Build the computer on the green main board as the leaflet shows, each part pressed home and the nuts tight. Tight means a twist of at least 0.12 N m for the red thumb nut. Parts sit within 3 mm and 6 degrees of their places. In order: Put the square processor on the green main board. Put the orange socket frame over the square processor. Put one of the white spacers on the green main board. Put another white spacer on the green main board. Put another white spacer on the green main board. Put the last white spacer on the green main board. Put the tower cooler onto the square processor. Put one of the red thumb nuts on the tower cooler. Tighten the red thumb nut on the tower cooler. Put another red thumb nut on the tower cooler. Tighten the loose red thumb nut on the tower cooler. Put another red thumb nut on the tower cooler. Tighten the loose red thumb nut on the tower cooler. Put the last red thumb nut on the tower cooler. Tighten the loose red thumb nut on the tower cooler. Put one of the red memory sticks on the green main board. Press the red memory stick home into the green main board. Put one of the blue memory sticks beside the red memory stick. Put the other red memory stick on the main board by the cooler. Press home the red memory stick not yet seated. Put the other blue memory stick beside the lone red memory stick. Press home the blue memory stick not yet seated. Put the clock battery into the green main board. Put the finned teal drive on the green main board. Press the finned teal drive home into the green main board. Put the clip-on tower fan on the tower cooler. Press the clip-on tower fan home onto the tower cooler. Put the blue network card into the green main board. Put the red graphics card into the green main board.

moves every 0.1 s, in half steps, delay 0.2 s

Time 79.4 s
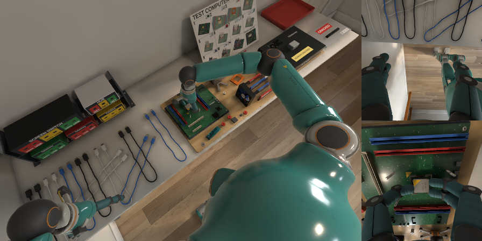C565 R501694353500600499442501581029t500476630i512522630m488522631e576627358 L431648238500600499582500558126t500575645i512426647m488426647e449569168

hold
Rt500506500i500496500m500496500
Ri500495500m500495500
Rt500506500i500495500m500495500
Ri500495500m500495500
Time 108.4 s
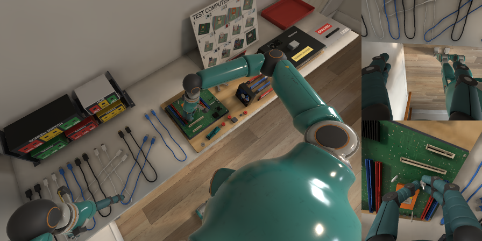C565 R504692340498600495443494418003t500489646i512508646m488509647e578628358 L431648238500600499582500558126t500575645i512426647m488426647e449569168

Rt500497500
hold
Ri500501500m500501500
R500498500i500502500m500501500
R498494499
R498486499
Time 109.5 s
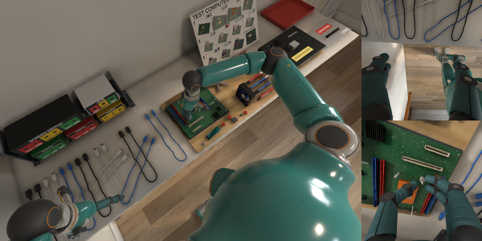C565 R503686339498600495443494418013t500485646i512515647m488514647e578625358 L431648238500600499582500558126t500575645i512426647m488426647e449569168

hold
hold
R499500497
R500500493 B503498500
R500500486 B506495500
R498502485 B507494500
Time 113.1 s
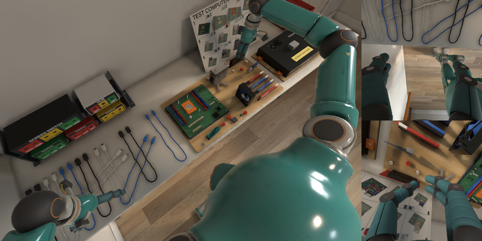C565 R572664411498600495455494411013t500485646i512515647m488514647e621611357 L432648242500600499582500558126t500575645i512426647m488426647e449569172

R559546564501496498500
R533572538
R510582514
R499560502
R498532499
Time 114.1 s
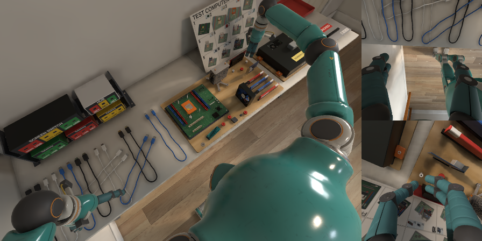C565 R586682426498600496458495409013t500485646i512515647m488514647e616620360 L432648242500600499582500558126t500575645i512426647m488426647e449569172

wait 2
R502524501499500502500
R502550504e492516502
R501562503
R499554502
R500538500
R500518500
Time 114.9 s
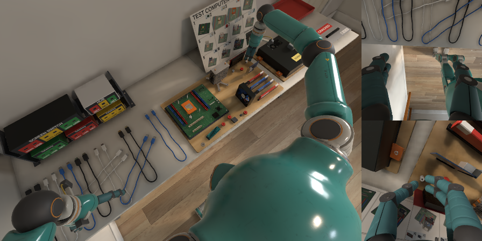C565 R586692426497600495458494409013t500485646i512515647m488514647e614625360 L432648242500600499582500558126t500575645i512426647m488426647e449569172

hold
hold
Rt500505500i500496500m500495500
Ri500495500
Rt500505500i500495500m500495500
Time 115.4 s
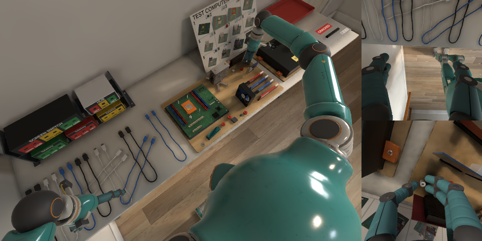C565 R587695427498600495458495409011t500486646i512514647m488514647e614626360 L432648242500600499582500558126t500575645i512426647m488426647e449569172

Rt500505500i500495500m500494500
Rt500503500i500495500m500494500
Rt500502499i500499499m500499499
hold
Ri500500499
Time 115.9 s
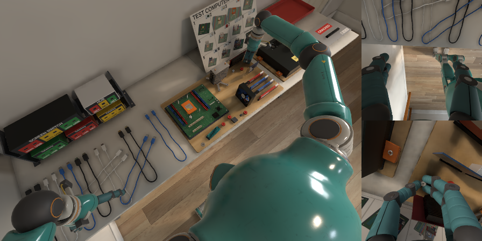C565 R587695426498600495458495410001t500490646i512509647m488507647e614626360 L432648242500600499582500558126t500575645i512426647m488426647e449569172

Rm500501500
hold
hold
R500496500
R500492500m500499500
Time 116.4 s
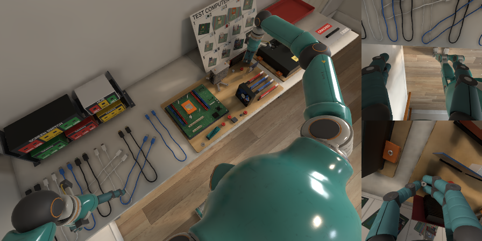C565 R587695427498600495458495410002t500491645i512510647m488509647e614626360 L432648242500600499582500558126t500575645i512426647m488426647e449569172

R500484500
R500476500
R500454500
R500428500
R500402500
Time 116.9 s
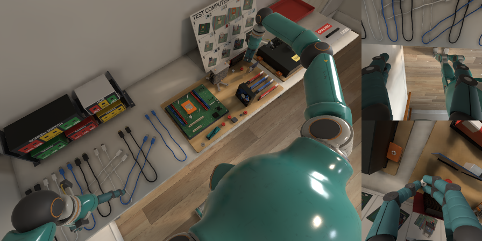C565 R587689427498600495458495409002t500491645i512510647m488509647e615623360 L432648242500600499582500558126t500575645i512426647m488426647e449569172

R498390496
R486390484
R469402466e515454491
R448436443e524462489
R429476424
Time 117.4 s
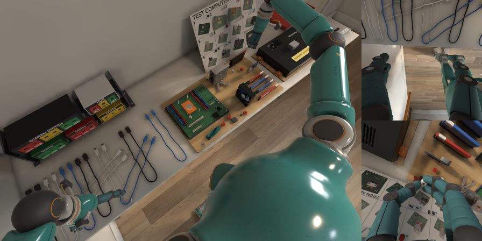C565 R583662423497600496458495409002t500491645i512510647m488509647e618611359 L432648242500600499582500558126t500575645i512426647m488426647e449569172

R423506416
R422524415
R422528415
R422530415
R422528415
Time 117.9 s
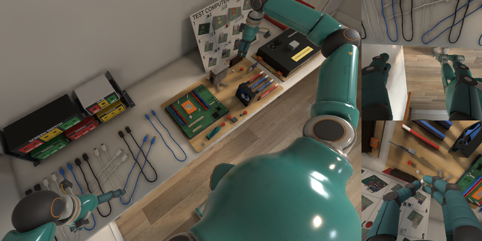C565 R564662401498600496458495409002t500491645i512510647m488509647e623610357 L432648242500600499582500558126t500575645i512426647m488426647e449569172

R420526416e477508509
R420526416
R420528416
R422528415
R423526416
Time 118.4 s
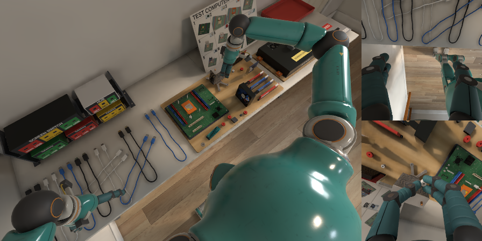C565 R542670378498600495458495409002t500491645i512510647m488509647e615614360 L432648242500600499582500558126t500575645i512426647m488426647e449569172

R422526417e439518514
R422528417
R422528415
R427528421
R451528447
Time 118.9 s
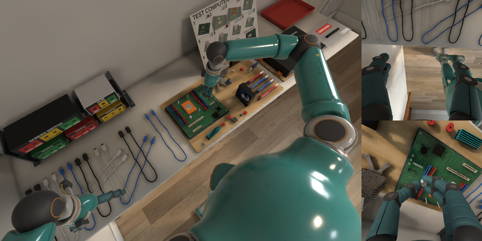C565 R521677355498600495458495409002t500491645i512510647m488509647e597620363 L432648242500600499582500558126t500575645i512426647m488426647e449569172

R479528477
R496518495
hold
R502500501502500501500
hold
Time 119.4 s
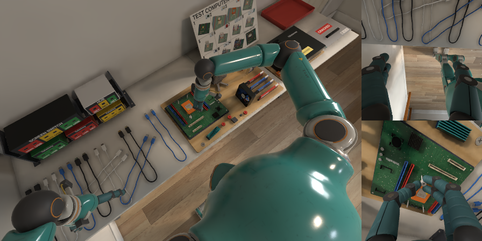C565 R515682348498600495458495410002t500491645i512510647m488509647e590624363 L432648242500600499582500558126t500575645i512426647m488426647e449569172

R500500500
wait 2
R499502502
R501504503497500501500
R501506503
R499506502
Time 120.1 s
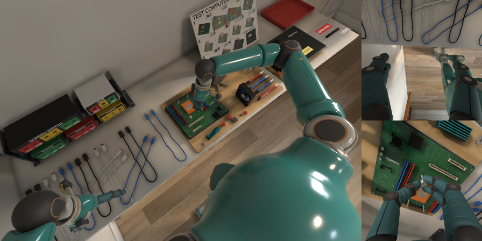C565 R515683348498600495458495409002t500491645i512510647m488509647e590624363 L432648242500600499582500558126t500575645i512426647m488426647e449569172

R500506500
R500508500
R500510500
R500512500
R500512500
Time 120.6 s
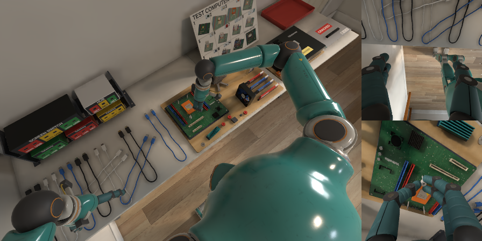C565 R515684348497600494458494410002t500491645i512510647m488509647e590625363 L432648242500600499582500558126t500575645i512426647m488426647e449569172

R500512500
R500512500
R500512500
R500512500
R500512500
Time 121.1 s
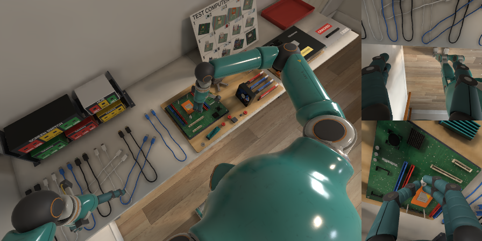C565 R515688348498600494458494410002t500491645i512510647m488509647e590627363 L432648242500600499582500558126t500575645i512426647m488426647e449569172

R500510500
R500510500
R500510500
R500508500
R500504500
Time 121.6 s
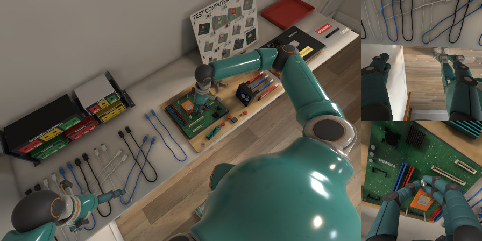C565 R515690348497600494458494410002t500491645i512510647m488509647e590628363 L432648242500600499582500558126t500575645i512426647m488426647e449569172

hold
hold
Rt500501500
Rt500501500
Rt500499500i500501500m500501500
Rt500498500i500502500m500502500
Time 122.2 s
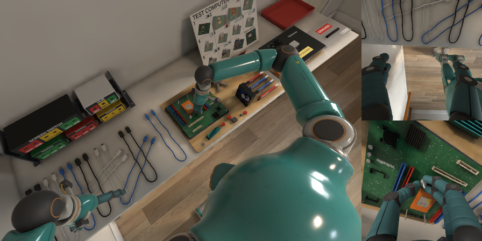C565 R515691348497600494458494410002t500491646i512510647m488509647e590629363 L432648242500600499582500558126t500575645i512426647m488426647e449569172

Rt500496500i500504500m500504500
Rt500496500i500504500m500504500
hold
Rt500498500i500501500m500503500
Rt500498500
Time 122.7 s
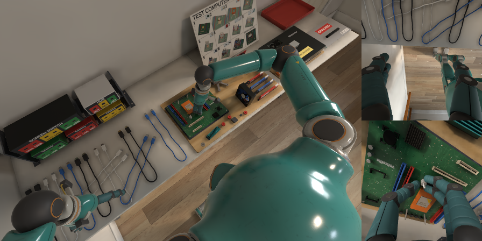C565 R515691348497600494458494410009t500487646i512514647m488512647e590629363 L432648242500600499582500558126t500575645i512426647m488426647e449569172

R501496498
R499492497
R498478499
R500464500e498476503
R502442501e498464503
R503424502498502499500e501458503
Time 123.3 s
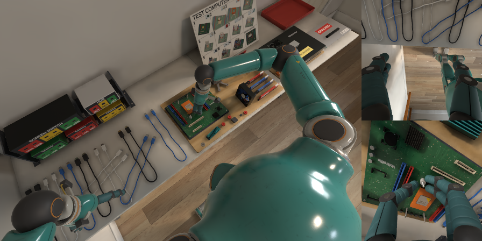C565 R515688348497600494458494410013t500484646i512514647m488514647e590626363 L432648242500600499582500558126t500575645i512426647m488426647e449569172

R511424516500526500500
R524444529500556500500
R535464541500576500500
R540478549498588499500
R540486549498592499500
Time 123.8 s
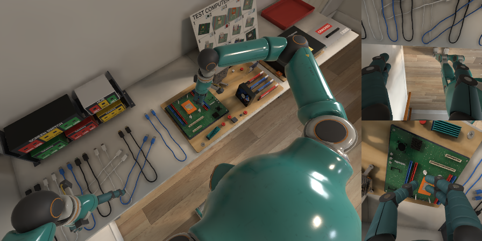C565 R518671352496600495435494424013t500484646i512514647m488514647e596617363 L432648242500600499582500558126t500575645i512426647m488426647e449569172

R540488549500592500500
R542488550500592500500e543480492
R542488550500594500500e541478491
R540486549500594500500
R540488549500592500500
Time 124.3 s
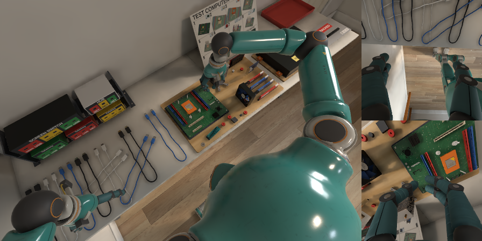C565 R529667366494600499400494500013t500484646i512514647m488514647e608613361 L432648242500600499582500558126t500575645i512426647m488426647e449569172

R541488552501592498500
R539488551501594498500
R540486549500594500500
R542486550500594500500e519486493
R542486550500592500500e516486494
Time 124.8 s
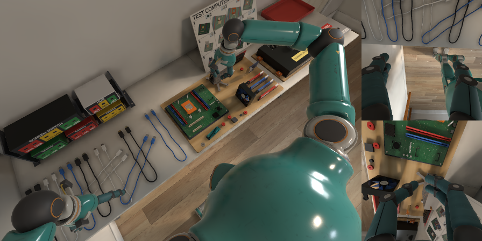C565 R540664380496600503436495577013t500484646i512514647m488514647e615610359 L432648242500600499582500558126t500575645i512426647m488426647e449569172

R539486551500592500500e510488495
R539486551500594500500e508488495
R539488551501594498500
R542488550501592498500
R540488549500592500500
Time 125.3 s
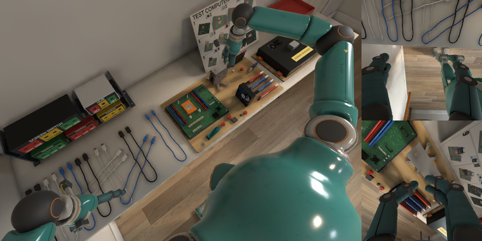C565 R551660394500600504517496598013t500484646i512514647m488514647e618607358 L432648242500600499582500558126t500575645i512426647m488426647e449569172

R540490549500594500500
R537496547500592500500
R531522541501576498500
R525552532501556498500
R516580520501530498500e501524503
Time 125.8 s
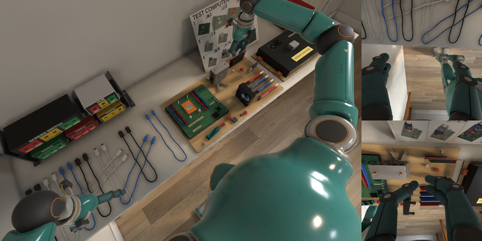C565 R561658407504600502585496552013t500484646i512514647m488514647e617608359 L432648242500600499582500558126t500575645i512426647m488426647e449569172

R506590506502510501500e507526500
R500570500e504522500
R498538499
R498514499
hold
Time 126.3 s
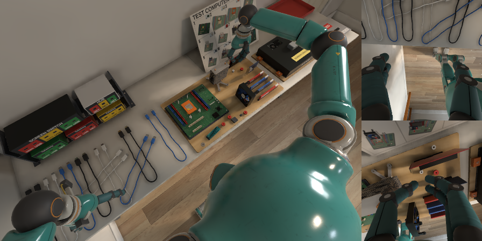C565 R564677410504600501594496534013t500484646i512514647m488514647e617614359 L432648242500600499582500558126t500575645i512426647m488426647e449569172

R500500500
hold
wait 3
R500520500
R502542501
R502558501
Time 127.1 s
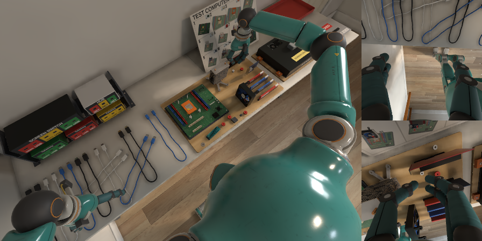C565 R564679410504600502594496535013t500484646i512514647m488514647e617615359 L432648242500600499582500558126t500575645i512426647m488426647e449569172

R500562500501500498500
R500556500
R500542500
R500526500
R500512500
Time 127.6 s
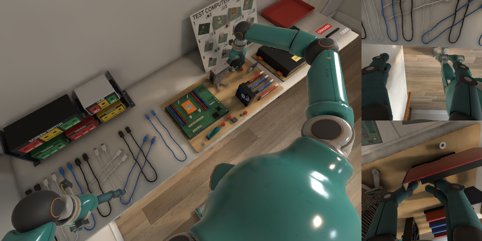C565 R564694410505600502594495534013t500484646i512514647m488514647e616621360 L432648242500600499582500558126t500575645i512426647m488426647e449569172

R500504500
hold
Rt500505500i500495500m500495500
hold
Rt500505500i500495500m500495500
Rt500506500i500495500m500494500
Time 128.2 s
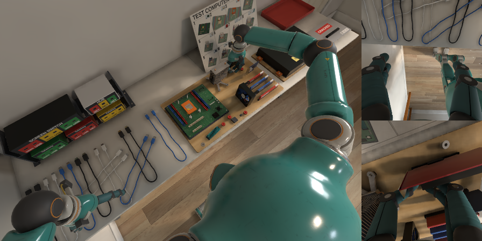C565 R564695410505600502594495535007t500487646i512512647m488512647e616622360 L432648242500600499582500558126t500575645i512426647m488426647e449569172

Rt500506500i500495500m500495500
Rt500502500i500497500m500497500
Rt500502498i500499499m500500499
hold
hold
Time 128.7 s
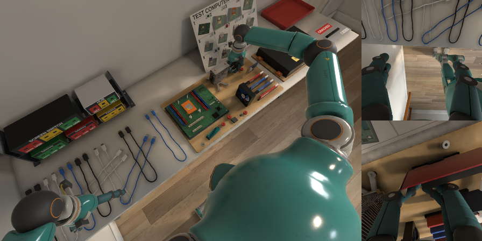C565 R564695410505600502594495535002t500489647i512509647m488507647e616622360 L432648242500600499582500558126t500575645i512426647m488426647e449569172

hold
hold
R500496500
R500490500
R500484500
